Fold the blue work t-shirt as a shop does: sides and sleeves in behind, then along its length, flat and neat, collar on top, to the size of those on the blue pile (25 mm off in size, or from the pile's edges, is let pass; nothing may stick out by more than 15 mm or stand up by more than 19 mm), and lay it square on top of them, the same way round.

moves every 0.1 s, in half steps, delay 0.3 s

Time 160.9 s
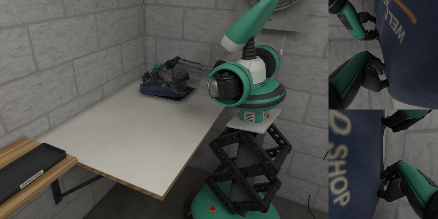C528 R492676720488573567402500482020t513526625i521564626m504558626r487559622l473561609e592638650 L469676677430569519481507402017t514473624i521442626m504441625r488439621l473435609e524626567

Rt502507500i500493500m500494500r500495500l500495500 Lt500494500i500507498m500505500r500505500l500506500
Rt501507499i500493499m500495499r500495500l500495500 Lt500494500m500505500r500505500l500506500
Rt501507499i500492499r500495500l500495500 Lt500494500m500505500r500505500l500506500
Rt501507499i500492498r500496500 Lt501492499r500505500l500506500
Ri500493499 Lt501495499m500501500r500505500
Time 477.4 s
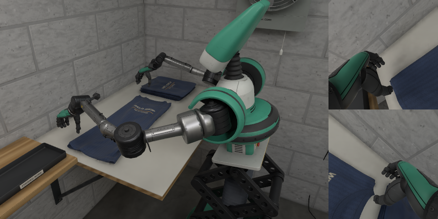C528 R469659644492600504410491543065t515507624i521587626m504586625r488587622l472590609e571632603 L394662510493599509582511443065t515493624i521413625m504413625r488413622l473411609e473623429

hold
hold
B500500499
B499503493
B498507480
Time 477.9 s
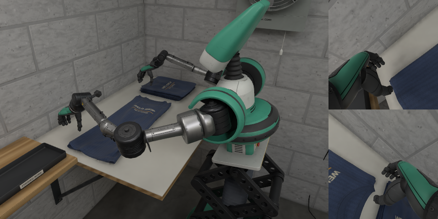C528 R472657642494600503410493543065t515507624i521587626m504586625r488587622l472590609e574632604 L396659511494599509581510442065t515493624i521413625m504413625r488413622l473411609e473622428

B497512466
R502496498 B496517454
B496522443
B495525434
B495526428
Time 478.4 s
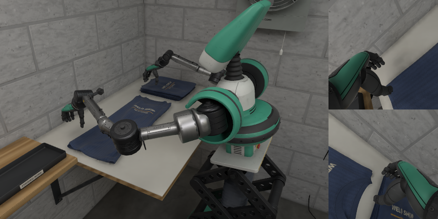C528 R483657646494600503414493550065t515507624i521587626m504586625r488587622l472590609e580632601 L397659521494599509576510436065t515493624i521413625m504413625r488413622l473411609e469622431

B494527426
B494527426
B495526430
B496524436
B496520445
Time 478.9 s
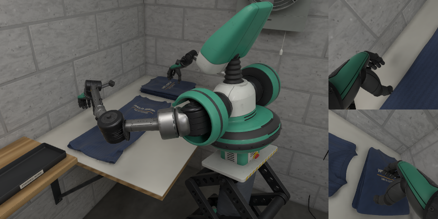C528 R523657653495600505429493570065t515507624i521587626m504586625r488587622l472590609e605632585 L409659553497599510558510419065t515493624i521413625m504413625r488413622l473411609e456622448

B496516456
B497511470
B498505484
hold
hold
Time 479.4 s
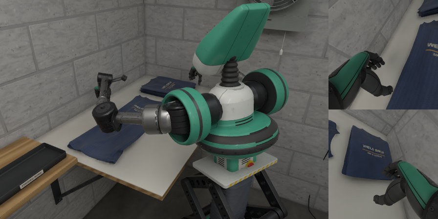C528 R556657651496600506445493583065t515507624i521587626m504586625r488587622l472590609e623632567 L423659577499599511540510409065t515493624i521413625m504413625r488413622l473411609e447622466

hold
hold
hold
hold
hold
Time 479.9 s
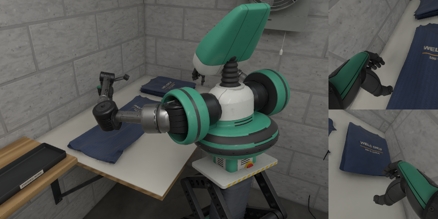C528 R559657650496600506447493584065t515507624i521587626m504586625r488587622l472590609e625632564 L425659579499599511538510408065t515493624i521413625m504413625r488413622l473411609e447622468

R498500498t500496500i500503500m500504500r500504500l500503499 Lt500503500i500498500m500497500r500497500l500497499
R496500494t500493500i500507500m500507500r500507500l500506498 Lt500507500i500493500m500493500r500493500l500493498
R491500491500502500500t500493500m500507500 L500500498500502500500r500493500
R489498489500504502500 L502502498500504500500
R483498483500504502500 L502502498500506500500
R479500479500504502500 L502502498500506500500
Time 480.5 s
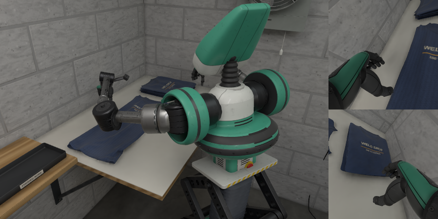C528 R558657650496600506447493584074t515503624i521591626m504591626r488592622l472594607e625632564 L425659579499599511538510408074t515497624i521409625m504409625r488408622l473407608e447622468

R474500476498506502500 L502504498500506498500
R472500472498508502500 L502504496500508498500
R468500468498508502500 L502504496498508500500
R466500466500508502500 L502506496498508500500
R464500464500508502500 L504506498500510498500
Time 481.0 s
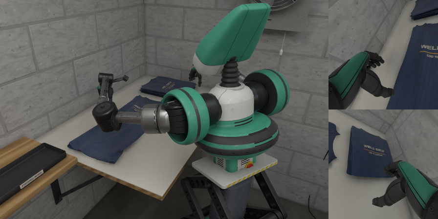C528 R552657644495600506451492587079t515500624i521594626m504594625r488594622l472596607e625633563 L425660578501599511533510406079t515500624i521406625m504406625r488406622l473406607e447623467

R462500462498508502500 L502506496500512498500
R460500460498510502500 L502506496500512500500
R457500459498510504500 L502506496500510500500
R455500457498510504500 L504506496498510500500
R455500459498510502500 L504506496498512498500
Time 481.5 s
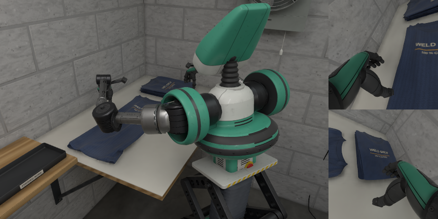C528 R542657635493600505458492591079t515500624i521594626m504594625r488594622l472596607e623636563 L426662577502600510524509403079t515500624i521406625m504406625r488406622l473406607e447623467

R455502459498510502500 L504508496500512498500
R455502457500510504500e476504499 L502508496500512498500
R457502457500512504500 L502506496498512500500
R457498457498512504500 L504506496498512500500
R457502457498510502500 L506508496500512498500
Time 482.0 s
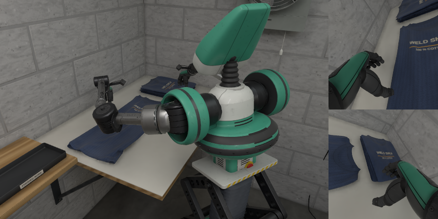C528 R530658624491599505468492594079t515500624i521594626m504594625r488594622l472596607e616639563 L427664576504600509513508401079t515500624i521406625m504406625r488406622l473406607e447624467

R455502459498510502500 L504508498500512498500
R455502459498510504500 L504506496500512500500
R457502459498510504500 L504506496500512500500
R457502457498510502500 L502506496498512498500
R457502457500510502500 L504506496498512498500
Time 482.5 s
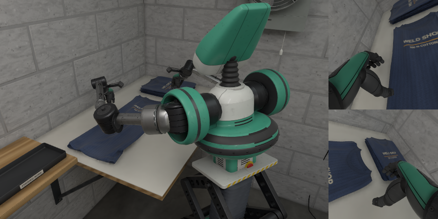C528 R518658612488599505478493597079t515500624i521594626m504594625r488594622l472596607e608641562 L428666575506600507502507400079t515500624i521406625m504406625r488406622l473406607e448625468

R457502459500512504500 L504506496500512500500
R457504459498512504500e459502492 L504508496500512500500
R457504457498512502500e457498493 L504508496498512498500
R457506457500512502500 L502508496498512498500
R459506456500514504500 L502506496500512500500
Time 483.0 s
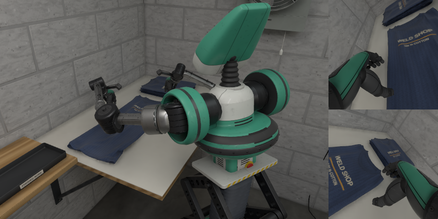C528 R506659601485599505489493599079t515500624i521594626m504594625r488594622l472596607e597643559 L429668574507600506490506401079t515500624i521406625m504406625r488406622l473406607e449626469

R461510454500514504500 L504506496500512500500
R461510454500512502500 L504506496498512498500
R461512454498512502500 L504508496498512498500
R461514454498514504500 L504508496498512500500
R461516454500514504500 L504508496498512500500
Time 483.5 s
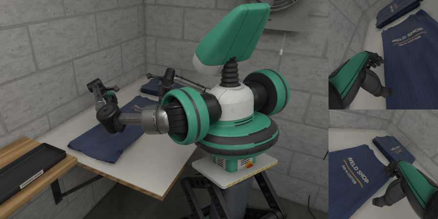C528 R495661589483598507501493600079t515500624i521594626m504594625r488594622l472596607e585644556 L429670573509600504479506402079t515500624i521406625m504406625r488406622l473406607e450627471

R463516454500514502500 L504504498500512498500
R463516452500512502500e461488482 L504506496500512498500
R465518452500512502500e465476492 L504506496500512500500
R467518456498512504500e465472492 L504506496498512500500
R467518456498512504500e465474486 L504506498498512500500
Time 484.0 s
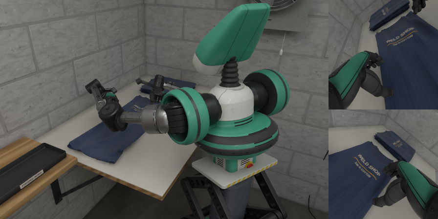C528 R484666576482598508514494599079t515500624i521594626m504594625r488594622l472596607e573645548 L430672572511599502468505405079t515500624i521406625m504406625r488406622l473406607e451627475

R469518458500512502500e465478480 L504506496498512500500
R471518460500512502500e465480478 L504506496500510498500
R472516462498510502500e467480480 L502504496500508498500
R476516465498508502500e469480482 L502506498498508500500
R478514469500508502500e473482482 L502504498498508500500
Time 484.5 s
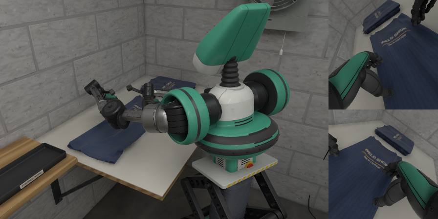C528 R475671564481598510526495597079t515500624i521594626m504594625r488594622l472595607e563639545 L431674571511599499457504410079t515500624i521406625m504406625r488406622l473406607e453626478

R480512473500508502500e475480482 L502502498500508500500
R482510475500506502500e479480483 L502502498500506500500
R487508481500504502500e483484485 L502502498500504500500
R491506485498504500500e487488487 L502502498500504500500
R493504488498504500500e490490493
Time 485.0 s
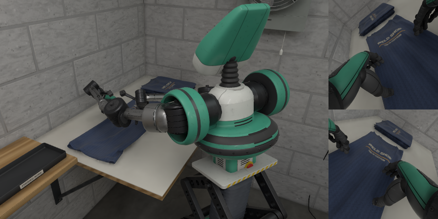C528 R468675555480597512534496594079t515500624i521594626m504594625r488594622l472595607e554632538 L432676570512599498451504413079t515500624i521406625m504406625r488406622l473406607e455625482

R496502494e494492496
hold
hold
hold
hold
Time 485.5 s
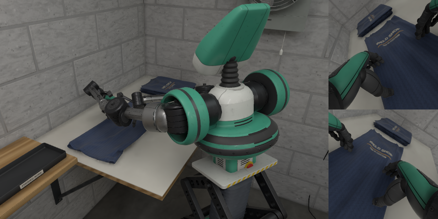C528 R466676553480597512537496593079t515500624i521594626m504594625r488594622l472595607e551630536 L432676570512599498449504414079t515500624i521406625m504406625r488406622l473406607e456625483

R500502500 L500504500
R500506500e500494504 L500506500
R502510500e500492504 L502510500
R502512500e500494504 L502512498
R502512498e500496502 L502512498
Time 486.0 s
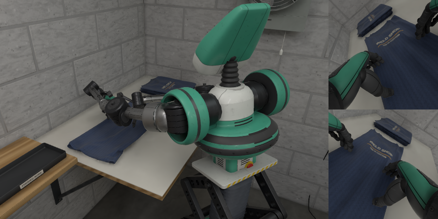C528 R466677552480597511536497593079t515500624i521594626m504594625r488594622l472595607e551630536 L432677570512599498449504414079t515500624i521406625m504406625r488406622l473406607e456625483

R502514498e500498502 L502514498
R502514500e500496500 L502514500
R502514500e500498500 L502516500
R500514500e500500498 L502514500
R500514500 L502514500
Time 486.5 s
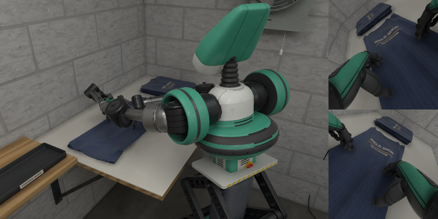C528 R467680552479597512536497593079t515500624i521594626m504594625r488594622l472595607e551629537 L432680570512599498449504414079t515500624i521406625m504406625r488406622l473406607e456627483

R502510498 L500510500
R502506498 L500506500
hold
R500500500
hold
